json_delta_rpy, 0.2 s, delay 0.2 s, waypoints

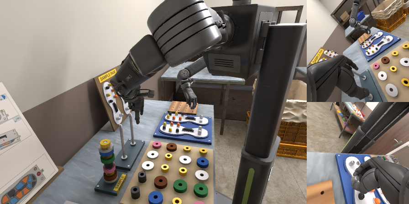R 314 -155 80, 1 0 -100, -88 47 -1, 12, tips 12 27 104, 20 52 105, 5 52 105, -9 35 47, -18 35 43. L 263 341 238, 0 0 -100, -54 84 0, 38, tips 13 -5 104, 12 -73 105, 5 -36 63, -9 -33 55, -18 -33 50. Base. Camera -195 779 572, 61 -69 -40, -76 -65 -3

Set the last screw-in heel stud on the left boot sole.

{"right": {"position": {"x": -87.7, "y": 47.0, "z": -12.8}, "rotation": {"roll": -0.1, "pitch": 0.7, "yaw": 30.9}, "grip": 0.01, "thumb": {"thumb_x": 1.1, "thumb_y": 9.9, "thumb_z": -3.5}, "index": {"index_x": -1.1, "index_y": -6.6, "index_z": -2.0}, "middle": {"middle_x": 0.7, "middle_y": -4.2, "middle_z": -1.5}, "ring": {"ring_x": 0.6, "ring_y": -0.6, "ring_z": 0.3}, "little": {"little_x": 0.5, "little_y": -0.7, "little_z": 0.7}}, "left": {"position": {"x": 0.0, "y": 0.1, "z": 0.1}, "rotation": {"roll": -0.4, "pitch": -0.2, "yaw": -0.2}, "thumb": {"thumb_x": -0.4, "thumb_y": 0.7, "thumb_z": -0.1}, "index": {"index_x": -0.2, "index_y": -0.7, "index_z": 0.0}, "middle": {"middle_x": 0.0, "middle_y": 0.0, "middle_z": 0.1}, "ring": {"ring_x": -0.1, "ring_y": 0.0, "ring_z": 0.0}, "little": {"little_x": 0.7, "little_y": -0.1, "little_z": -0.9}}}
